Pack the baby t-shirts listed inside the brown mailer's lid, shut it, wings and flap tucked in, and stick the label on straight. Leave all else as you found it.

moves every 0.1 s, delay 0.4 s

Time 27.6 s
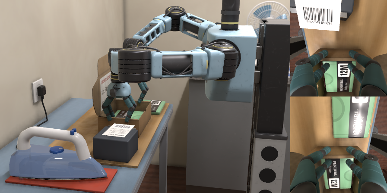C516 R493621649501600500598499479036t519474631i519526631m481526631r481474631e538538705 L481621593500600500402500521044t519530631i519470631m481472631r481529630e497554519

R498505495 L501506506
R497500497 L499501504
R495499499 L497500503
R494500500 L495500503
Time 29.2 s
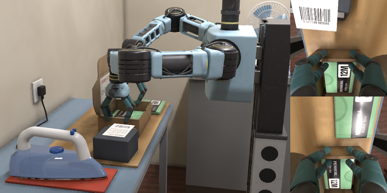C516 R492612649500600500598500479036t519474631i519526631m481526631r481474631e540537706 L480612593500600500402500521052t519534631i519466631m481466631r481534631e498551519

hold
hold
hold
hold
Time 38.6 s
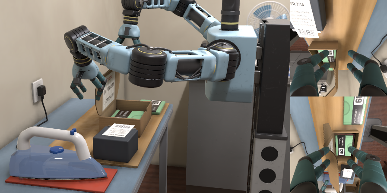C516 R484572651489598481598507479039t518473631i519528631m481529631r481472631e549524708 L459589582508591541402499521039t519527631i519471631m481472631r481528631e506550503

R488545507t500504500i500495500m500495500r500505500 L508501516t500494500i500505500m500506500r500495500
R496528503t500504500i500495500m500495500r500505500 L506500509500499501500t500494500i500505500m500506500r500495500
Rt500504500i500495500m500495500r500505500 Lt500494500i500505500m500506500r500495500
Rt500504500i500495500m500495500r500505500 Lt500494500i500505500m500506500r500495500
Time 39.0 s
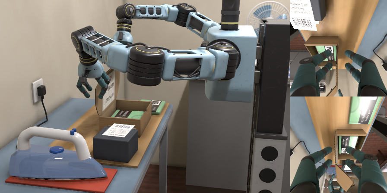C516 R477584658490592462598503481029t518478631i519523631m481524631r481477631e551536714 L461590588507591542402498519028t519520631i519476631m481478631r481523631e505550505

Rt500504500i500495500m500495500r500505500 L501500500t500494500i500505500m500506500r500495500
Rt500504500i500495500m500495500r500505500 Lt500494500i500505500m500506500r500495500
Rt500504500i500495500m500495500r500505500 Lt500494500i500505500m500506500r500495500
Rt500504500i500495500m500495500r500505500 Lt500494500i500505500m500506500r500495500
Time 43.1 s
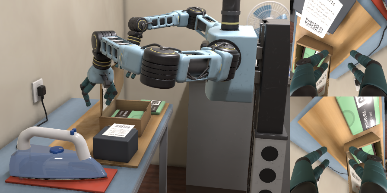C516 R481593675476595481578507438051t518465631i519533631m481534631r481467631e561537720 L462593573485595527405494471051t518535631i519467631m481465631r481533631e512548496

hold
hold
hold
hold
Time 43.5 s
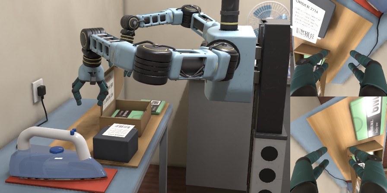C516 R477593678480597485584509447052t518466631i519533631m481534631r481466631e558535718 L457593572488597522402492481051t518534631i519467631m481465631r481534631e510548499

L500500500
R501499499
R501499499
hold
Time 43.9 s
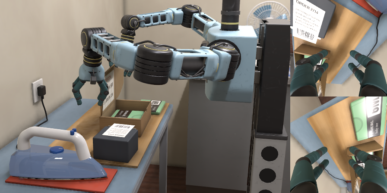C516 R477593678480597485584509447052t518466631i519533631m481534631r481466631e558535718 L457593572487597522402491482051t518534631i519466631m481465631r481534631e510548499

hold
R497499496502497499500 L499499504498503500500e495494507
R493498493504493498500 L497498508495506500500
R490498490506490497500 L496497512493509501500
R489498488507488497500 L496497514492511501500
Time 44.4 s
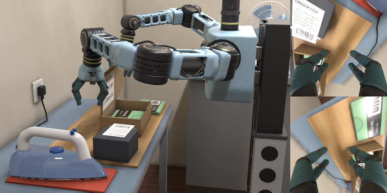C516 R477593678480597485584509447052t518466631i519533631m481534631r481466631e558535718 L457593573487597522402491482051t518534631i519466631m481465631r481534631e510548499

R495498483509485497500 L503497516490515501500
R503497478511481498500 L511497519488518501500
R510497473512478498500 L518497521488521502500
R512498471511477497500 L521498523489523501500
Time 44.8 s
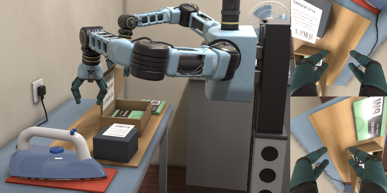C516 R475593675484598488589509455052t518466631i519533631m481534631r481466631e553533715 L456593575489598517401490490051t518534631i519466631m481465631r481534631e506545504

R511500469503478497500 L521501525496522499500
R508503470494480497500 L519503526504521496500
R506506470486482497500 L516506526512518492500m500501500
R504507471481484496500 L514507526516516489500
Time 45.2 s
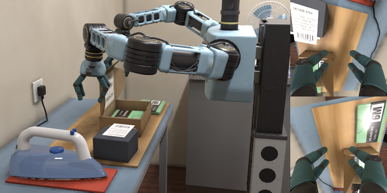C516 R476592668488599497596511476052t518466631i519533631m481534631r481466631e548530710 L460592581490599507401489512051t518534631i519466631m481465631r481534631e503543510

R502507473479486495500 L511508525518514487500
R501508475479488495500m500499500 L509508523518512487500
R506509481485491499500 L512509515515509494500
R514511487492495505500 L517510507510505502500
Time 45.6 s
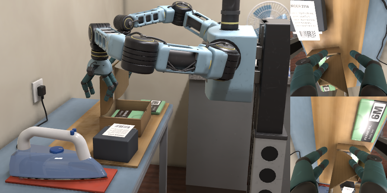C516 R478593659493599486600506496052t518466631i519533631m481534631r481466631e545533709 L465593589498599515405494532051t518534631i519466631m481465631r481534631e501545513

R519511492497498510500 L521511500506502509500
R521512495500500513500 L522512498504500513500
R520512496502500514500 L520513497503500514500
R518513497502500514500 L518513497503500514500
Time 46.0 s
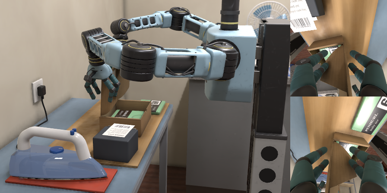C516 R479596652498595468600504506052t518466631i519533631m481534631r481466631e545538711 L468596595510595530409496541051t518534631i519466631m481466631r481534631e501550512

R518513497502500514500e520501512 L517513497503500514500
R517513496502499513500m500501500 L517513497502501513500
R516510497504496506500 L516510497498504507500
R514508498506492498500 L514508496494508500500
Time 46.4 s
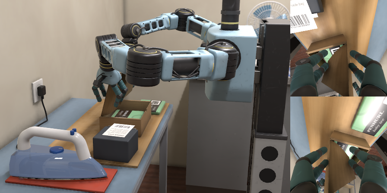C516 R484600651485594470598518506052t518466631i519533631m481533631r481465631e552539716 L474600594497594534411482541051t518534631i519466631m481467631r481535631e505551505

R512506500508489491500r500503500 L512506496490511494500r500498500
R510506500508489487500 L510506496488511490500m500499500r500497500
R510506499508491484500r500505500 L510506497487509488500r500496500
R510506498507494484500 L510506498487506488500e486494522
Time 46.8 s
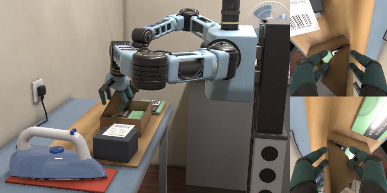C516 R489603650477593472596527510052t518466631i519533631m481534631r481463631e556539718 L478603593488593534414473544051t518534631i519466631m481466631r481536631e507552501

R508504498505496488500 L508504499491503490500m500501500r500495500
R506502499r500505501 L505502499494502494500
Rm500499500 Lr500495500
hold
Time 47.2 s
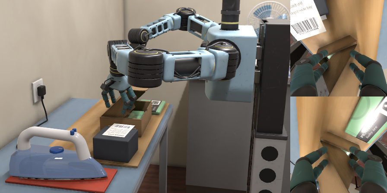C516 R492605650495598479597509522052t518466631i519533631m481535631r481465631e550538715 L482606592503598521418490556051t518534631i519466631m481465631r481536631e504551506

Rr500505500 L502500500
hold
R501500500501500499500 L500498498
R501500500502500499500 L498486490500498501500r500496499
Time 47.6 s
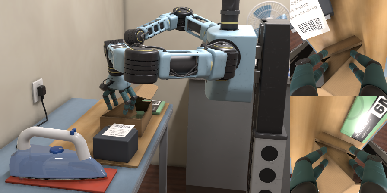C516 R493606650499598480597505524052t518466631i519533631m481534631r481466632e548537713 L482606592507598518418495557051t518534631i519466631m481466631r481534631e502550509

R501499500503500498500r500504499 L498471482499496501500
R501499499503500497500 L510458482498493502500r500499500
R501499500502500496500r500504499 L527452488496490503500r500502500
R501499500501500496500 L543454500495488504500
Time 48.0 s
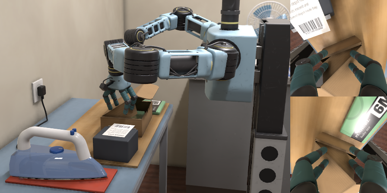C516 R493606650500598481597505524052t518466631i519533631m481534631r481466632e548537713 L482605591507598518418495557051t518534631i519466631m481466631r481533631e503550509

R501499501500500496500 L553460511494486504500r500502500
R501499500499500496500 L557472524494485504500e491473525
R501499500499500496500 L557484535495485504500e486470539
R501499500499500495500 L556495542495486503500
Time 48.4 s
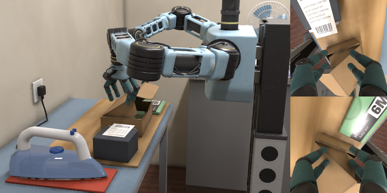C516 R493605650504599483597501524052t518466631i519533631m481534631r481467631e546537711 L487592587502599516413494549051t518534631i519466631m481466631r481532631e506545505

R501499500499500495500r500502500 L556501546495487503500
R501499500499500495500 L556507547496488503500
R501499500499500496500 L556512547497489503500
R501499500500500496500 L555517547497490502500
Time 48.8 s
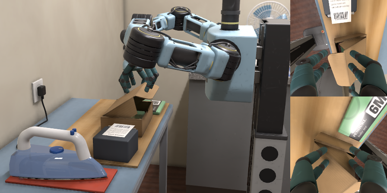C516 R493605650508598482597496524052t518466631i519533631m481534631r481467631e545537711 L504585595495599510407492535051t518534631i519466631m481466631r481533631e503536514

R501499500500500496500 L551522546498491502500
R501499500500500496500r500502500 L537533545499493501500
R501499500499500496500r500501500 L520541540
L505539529500498501500
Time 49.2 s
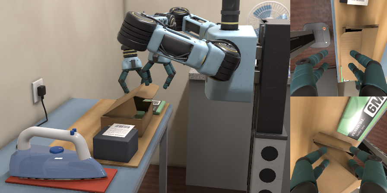C516 R493605650513597481597491523052t518466631i519533631m481534631r481467631e544538710 L522589611491600503403490523051t518534631i519466631m481466631r481533631e499529536

L494530517501499502500
L491523508501500504500
R501500498 L490520504502500505500
L489519503502500508500r500502501
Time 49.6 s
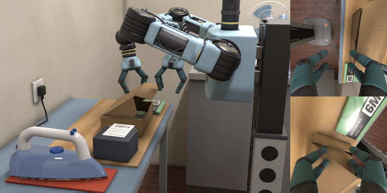C516 R493605651517597480596488524052t518466631i519533631m481534631r481466631e543538709 L528599622489599501402489518051t518534631i519466631m481466631r481533631e499530555

L488518502502500510500
L486516502503500512500
L485514502503500513500t500502501r500504501
L482510502503500514500t500503501r500504500
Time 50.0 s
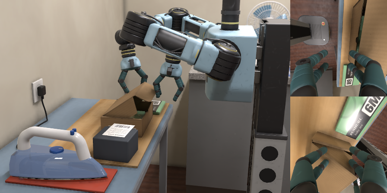C516 R493604650517597480596488523052t518466631i519533631m481534631r481466631e543538709 L525605624485599502403485518050t518533631i519466631m481466631r481532631e499532558

L481505503503500515500r500505500
L480504503503500515500
L481504503503500514500t501504500r500506500
L485503502502500510500
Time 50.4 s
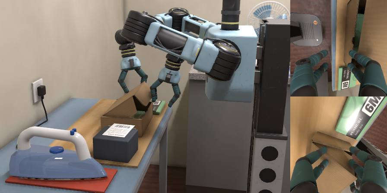C516 R493604651517597480597488523052t518466631i519533631m481534631r481466631e543538709 L521610626472596505406472517049t518532631i519466631m481466631r481532631e500531561

Lt500505500r500507500
hold
Rr500503501
hold
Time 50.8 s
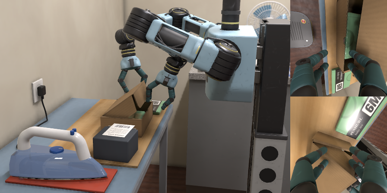C516 R493604651516597480597489523052t518466631i519533631m481534631r481465631e543538709 L515612627459591507411458516050t519533631i519466631m481466631r481532631e501529563

hold
R504505498r500504501 L502503498
R507508498501500499500 L504507497500501500500t500502500
R508511497 L505510497
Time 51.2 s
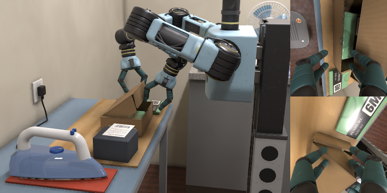C516 R493604651516597480597489523052t518466631i519533631m481534631r481465631e543538709 L514612627457590508412456516052t519535631i519466631m481466631r481535631e502529564

R508511497 L505510497t500501500
R508512498 L505508498500500498500r500503500
R508512498r500504500 L506504498499500496500
R507513498 L512494497498500491500t500501500
R507514498 L518482496497500486500t500501500e497497487
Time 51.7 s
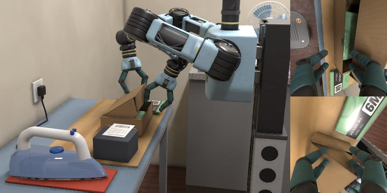C516 R494606650516597480597489523052t518466631i519533631m481534631r481466631e543539710 L514614627457590508412456517052t519535631i519466631m481466631r481535631e501530565

R507516498r500505500 L519465496497500482500t500501500
R506516498 L516455494497499480500
R505515498r500506500 L506461487498493485500t500499500r500498500
R505514498e496502497 L495476479498485491500
